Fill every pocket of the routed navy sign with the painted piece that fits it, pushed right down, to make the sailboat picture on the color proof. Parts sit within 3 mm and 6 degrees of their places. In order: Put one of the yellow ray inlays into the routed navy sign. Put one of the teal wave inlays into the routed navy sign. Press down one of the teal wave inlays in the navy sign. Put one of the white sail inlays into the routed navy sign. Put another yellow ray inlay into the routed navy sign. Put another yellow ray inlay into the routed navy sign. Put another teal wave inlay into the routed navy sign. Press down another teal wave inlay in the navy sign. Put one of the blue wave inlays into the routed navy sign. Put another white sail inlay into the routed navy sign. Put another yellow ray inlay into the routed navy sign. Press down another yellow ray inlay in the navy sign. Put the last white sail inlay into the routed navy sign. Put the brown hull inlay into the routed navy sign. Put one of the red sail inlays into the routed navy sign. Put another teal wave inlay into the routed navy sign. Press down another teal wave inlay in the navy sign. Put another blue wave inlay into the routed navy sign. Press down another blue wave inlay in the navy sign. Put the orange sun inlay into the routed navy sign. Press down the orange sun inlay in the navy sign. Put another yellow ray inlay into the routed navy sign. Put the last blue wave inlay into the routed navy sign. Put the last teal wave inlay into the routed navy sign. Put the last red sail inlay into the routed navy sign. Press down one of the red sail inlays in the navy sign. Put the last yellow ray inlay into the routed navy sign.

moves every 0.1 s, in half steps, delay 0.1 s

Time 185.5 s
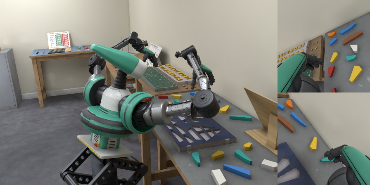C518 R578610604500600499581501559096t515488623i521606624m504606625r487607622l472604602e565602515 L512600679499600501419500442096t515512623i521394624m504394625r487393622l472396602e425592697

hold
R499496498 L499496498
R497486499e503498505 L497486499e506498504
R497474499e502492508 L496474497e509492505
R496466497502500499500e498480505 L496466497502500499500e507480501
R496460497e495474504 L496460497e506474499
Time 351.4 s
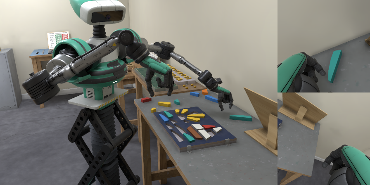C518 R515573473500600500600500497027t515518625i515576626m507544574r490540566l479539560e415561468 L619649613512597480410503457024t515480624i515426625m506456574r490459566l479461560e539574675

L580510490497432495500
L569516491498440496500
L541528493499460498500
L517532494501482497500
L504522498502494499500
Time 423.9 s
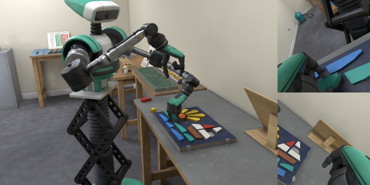C518 R533573531500600500597500523027t515518625i515576626m507544574r490540566l479539560e438562500 L541654603496600500592503538012t515472624i515434625m507457569r490459562l479461556e525586677

L498506501501504497500
L498508501
L498508501
L500508500
L500510500
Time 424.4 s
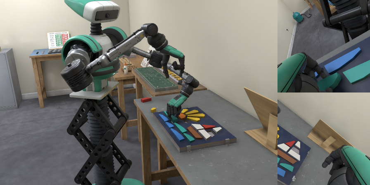C518 R533573531500600500597500523027t515518625i515576626m507544574r490540566l479539560e438562500 L541656603498600500593502537012t515472624i515434625m507457569r490459562l479461556e525587676

L500512500
L500512500
L500510500
L500508500
hold
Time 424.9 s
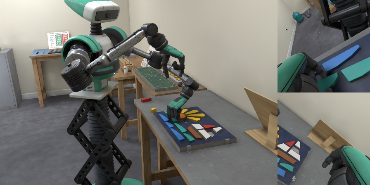C518 R533573531500600500597500523027t515518625i515576626m507544574r490540566l479539560e438562500 L541658603497600500593502537011t515472624i515434625m507457569r490459562l479461556e524588675

hold
Lt499498500i500502500
Lt500499500i500501500
Lt500501500i500499500
Lt500502500i500498500
Lt500503500i500498500
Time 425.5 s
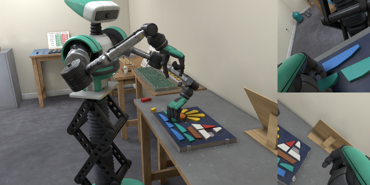C518 R533573531500600500597500523027t515518625i515576626m507544574r490540566l479539560e438562500 L541659603498600501593502537012t515472624i515433625m507457569r490459562l479461556e524588675

Lt500504500i500498500
Lt500505500
hold
Lt500504501i500499500
hold
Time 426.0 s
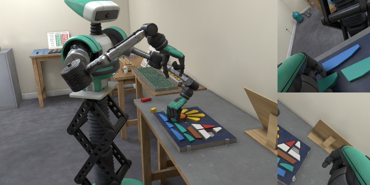C518 R533573531500600500597500523027t515518625i515576626m507544574r490540566l479539560e438562500 L541659603498600501593502537017t515475623i515431625m507457569r490459562l479461556e524588675

L501492502t500503501i500499500
L501472502e506484508
L500450500t500501500i500499500m500500502r500500501l500500501e511476513
L498438501r500500502l500500502e511474517
L498446501i500499500m500500502e509480513
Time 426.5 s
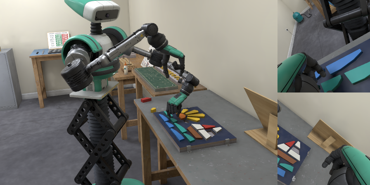C518 R534573531500600500597500523027t515518625i515576626m507544574r490540566l479539560e438561500 L541650603498600500593502537020t515478624i515429625m507457571r490459563l478461557e526584678

L500472500m500500502r500500502l500500502
L500494500m500500502r500500502
Lm499500502l501500501
Lm499500502l501500501
B501498503
B504489511
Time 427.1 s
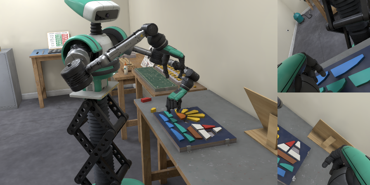C518 R534573530500600500597500523027t515518625i515576626m507544574r490540566l479539560e438561500 L541646603498600500593502537020t515478624i515429625m506457573r490459565l479461559e526582679

B508477524
B513465537
B517455548
B520448555
B522445560
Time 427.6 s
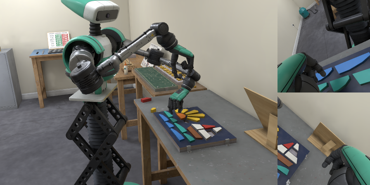C518 R547573525500600500593500536027t515518625i515576626m507544574r490540566l479539560e459561480 L544646599498600500587502549020t515478624i515429625m506457574r490459566l479461560e520582670

B523444562
L502500504 B522445559
B520450553
B517458545
B512468534
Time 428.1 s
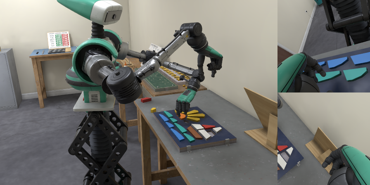C518 R571574520500600500584500555027t515518625i515576626m507544574r490540566l479539560e494561458 L553646591497600500575502566020t515478624i515429625m506457574r490459566l479461560e514582657

B507481521
B502492510
B500493508
B499485514
B499476524
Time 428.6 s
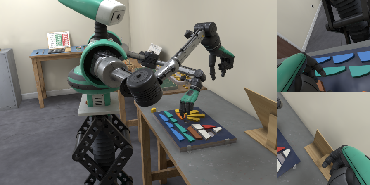C518 R577573521500600500580500560027t515518625i515576626m507544574r490540566l479539560e501561454 L555646590498600499571502571020t515478624i515429625m506457574r490459566l479461560e512582654

B498468532
B498460539
B499455545
B499452549
B499451551
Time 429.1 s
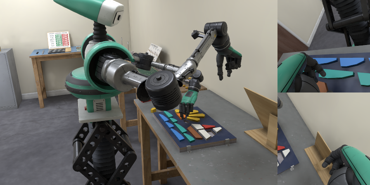C518 R585573518500600500571500571027t515518625i515576626m507544574r490540566l479539560e523561441 L553646583498600499560502580020t515478624i515429625m506457574r490459566l479461560e500582639

B499450552
B499452549
B498455545
B499461539
B499468532
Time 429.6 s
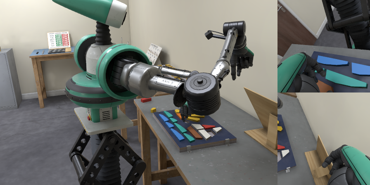C518 R597573517500600500556500583027t515518625i515576626m507544574r490540566l479539560e548561431 L553646576498600499544502590020t515478624i515429625m506457574r490459566l479461560e491582622

B499477524
B499486515
hold
hold
hold
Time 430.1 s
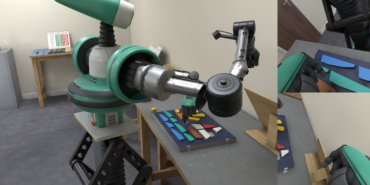C518 R600573518500600500551500586027t515518625i515576626m507544574r490540566l479539560e555561429 L553646574498600499538502592020t515478624i515429625m506457574r490459566l479461560e489582617

hold
hold
L490500525500484500500t500502500i500498500
L478500555500468500500t500507500i500493500
L465502584500452500500t500512500i500488500
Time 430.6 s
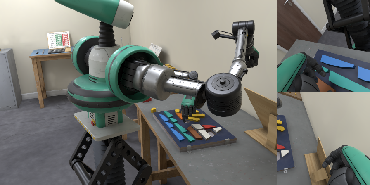C518 R600574518500600500551500586027t515518625i515576626m507544574r490540566l479539560e555561429 L552646578498600499531502595022t515479624i515427625m506457574r490459566l479461560e483583622

L456502602500440500500t500514500i500486500
L453502612499434498500e387486560
L453500614499432498500e388478548
L453500614500430500500e392478535
L454502616500430500500e396476524
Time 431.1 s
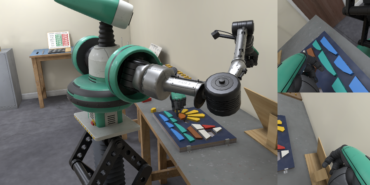C518 R600573519500600500551500586027t515518625i515576626m507544574r490540566l479539560e555561429 L540646606500600498473502596044t515494624i515412625m506457574r490459566l479461560e454579636

L453504617500432500500
L453502617500432500500
L452502615500432500500
L452502615502432499500
L452502615502430499500
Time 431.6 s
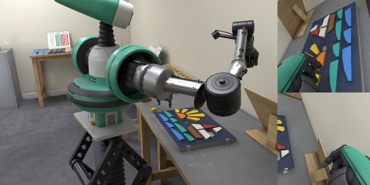C518 R600573518500600500551500586027t515518625i515576626m507544574r490540566l479539560e555561429 L528647638501600498420502560044t515494624i515412625m506457574r490459566l479461560e432572638

L453502614500430500500
L453502614500432500500
L454502616503432501500
L453502617503430501500
L452502615500430500500
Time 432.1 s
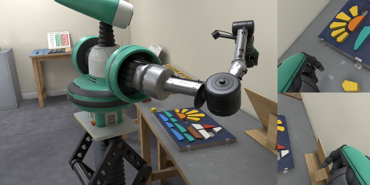C518 R600573518500600500551500586027t515518625i515576626m507544574r490540566l479539560e555561429 L517648667501600500400501505044t515494624i515412625m506457574r490459566l479461560e423568638

L453502614500432500500
L453504612501432502500e505496502
L459512603503438501500e519502506
L467520587503448501500
L480530554501468502500
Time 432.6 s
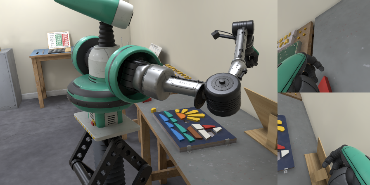C518 R600573518500600500551500586027t515518625i515576626m507544574r490540566l479539560e555562429 L504650700501600500419501441044t515494624i515412625m506457574r490459566l479461560e424567638

L491536522501486502500
L498526505
L500508500
hold
hold
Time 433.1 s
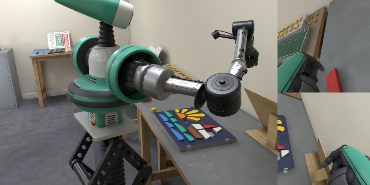C518 R600573518500600500551500586027t515518625i515576626m507544574r490540566l479539560e555562429 L502655705501600501426501433044t515494624i515412625m506457574r490459566l479461560e427570638

L500514500
L500528500t500498500i500503500
L500532500502498499500t500494500i500504500m500500499l500500499
L500528500t500497500i500502500m500499500l500501500
L500516500t500495500i500505500l500500501
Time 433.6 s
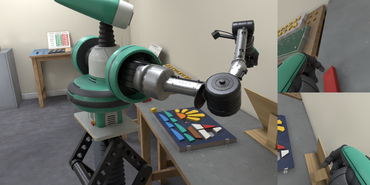C518 R600573518500600500551500586027t515518625i515576626m507544574r490540566l479539560e555562429 L502661705501600501426501433040t515491624i515415625m506457574r490459566l479461559e429573638

Lt500496500i500505500l500500501
hold
Lt500501500i500501500
Lt500496500i500504500m500500499r500500499l501500499
L500494500m501500497r500500497l501500497
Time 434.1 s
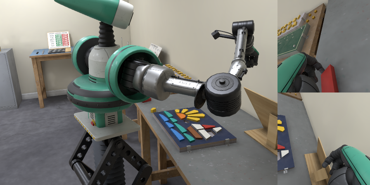C518 R600573518500600500551500586027t515518625i515576626m507544574r490540566l479539560e555562429 L502662705501600502426502433036t515489624i515419625m506456574r490459565l479461560e430573638

L500474500i500505500
L504450494500502500500t501495500m500500497r500500497l500500497
L518438469501512502500m500500497r500499497
L535442440499524503500m500500497l500499498
L552464415498534501500
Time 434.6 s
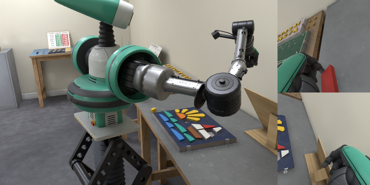C518 R600573518500600500551500586027t515518625i515576626m507544574r490540566l479539560e555562429 L506650698500600502421501439035t515488624i515420626m506456569r490459561l479461556e424567638

L563488396498540501500
L566500390498542501500
L568502389499542498500
L568500389499542498500e520506504
L567500387498542501500e529508506
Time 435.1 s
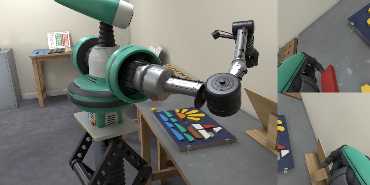C518 R600573518500600500551500586027t515518625i515576626m507544574r490540566l479539560e555562429 L523649669501600502404501474035t515488624i515420626m506456568r490458560l479460555e426568638

L567500387498542501500e536514505
L565502388498542501500e542518504
L566500390500542500500
L566500390500542500500
L566500390497542499500
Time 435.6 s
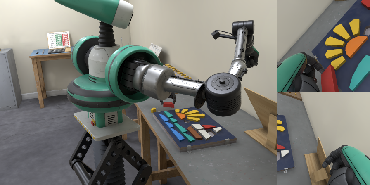C518 R600573518500600500551500586027t515518625i515576626m507544574r490540566l479539560e555561429 L540649638500600501401500513035t515488624i515420626m506456568r490458560l479460555e438573639

L567498391497542499500
L566500390500542500500
L566500390500542500500t499495500e582520485
L566500390500540500500e588516479
L566498390500540500500e591518471
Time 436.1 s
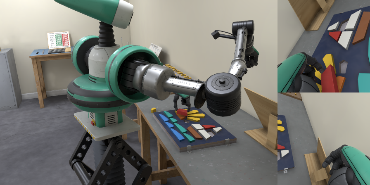C518 R600573518500600500551500586027t515518625i515576626m507544574r490540566l479539560e555561429 L558649608500600500414500551035t514487625i515419626m506456568r490458560l479460555e459579635

L565500388499542498500e592522461
L566500390499542498500e594520452
L566498390500542500500e597516439
L564498390500540500500e598512427
L561500397499538498500e590508420
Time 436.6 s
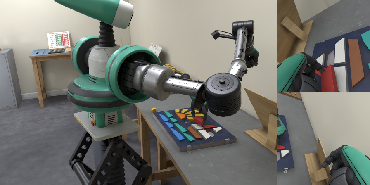C518 R600573518500600500551500586027t515518625i515576626m507544574r490540566l479539560e555562429 L574650581500600500437500578035t514487625i515419626m506456568r490458560l479460555e480584624

L553506409499534498500
L534520441500522500500
L514530473500510500500
L504522494
hold
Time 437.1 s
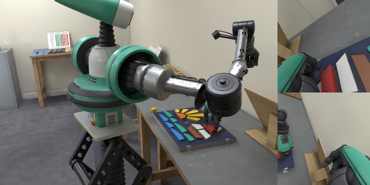C518 R600573518500600500551500586027t515518625i515576626m507544574r490540566l479539560e555561429 L584655564499600499455501590035t514487625i515419626m506456568r490458560l479460555e497587604

hold
hold
L500500500
L498502501496500500500
L498504501491500500500
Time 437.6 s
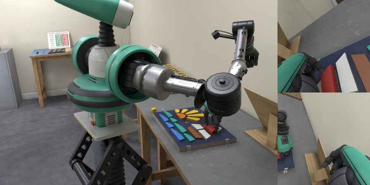C518 R600573518500600500551500586027t515518625i515576626m507544574r490540566l479539560e555561429 L584655564500600498455502589035t514487625i515419626m506456568r490458560l479460555e497587604

L498504501
L499504498
L499506498
L500510500
L500508500
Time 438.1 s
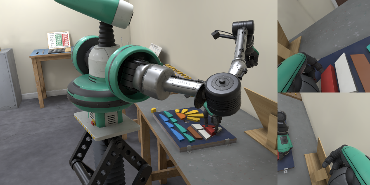C518 R600573518500600500551500586027t515518625i515576626m507544574r490540566l479539560e555561429 L584657564500600495455504589035t514487625i515419626m506456568r490458560l479460555e497588603

hold
hold
Lt501496500
Lt500498500i500502500
Lt500501500i500499500
Li500499500
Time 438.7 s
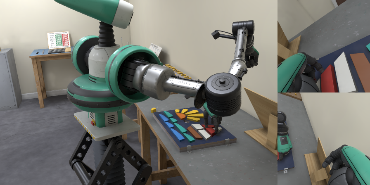C518 R600573518500600500551500586027t515518625i515576626m507544574r490540566l479539560e555561429 L584657564500600495455504589035t514487625i515418626m506456568r490458560l479460555e497589603

Lt500502500i500499500
Lt500503500i500498500
Lt500504500i500498500
Lt500505500
hold
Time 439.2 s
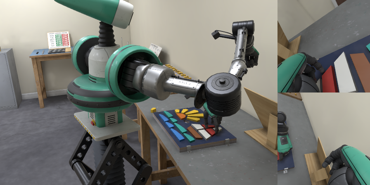C518 R600573518500600500551500586027t515518625i515576626m507544574r490540566l479539560e555561429 L584657564500600495455504589037t514488625i515416626m506456568r490458560l479460555e497589603

L498492501t500506500
L500480500t501502500m500500506r500501506l500501505
L501480502t500493500i500506500
L500490500t500489500i500511500m500500505
Lt500489500i500511500
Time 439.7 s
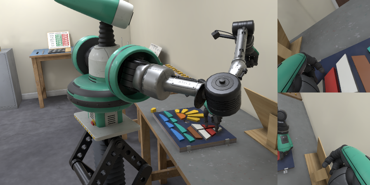C518 R600573518500600500551500586027t515518625i515576626m507544574r490540566l479539560e555561429 L584654564500600495455504589031t514484625i515421626m506456574r490459566l478461560e496587605

Lt501498499i501503499l501500500
Li500502500
Lt500498500i500503500
Lt500497500i500505500m500500499r500500499l500500499
Lt500501501i500501500m499500500r500501500
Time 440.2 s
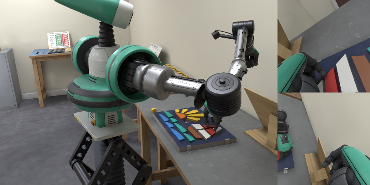C518 R600573518500600500551500586027t515518625i515576626m507544574r490540566l479539560e555561429 L584654564500600495455504589022t515479624i515428626m507456574r490459566l479461560e496587604

Lt500501500i500501500
Lt500496499i500505499m500500499r500500499
L500504500t500499500i500501500m501500500r500499500
L500510500t500498500i500499500l500500501
L500512500m500500501r500500501
L500510500
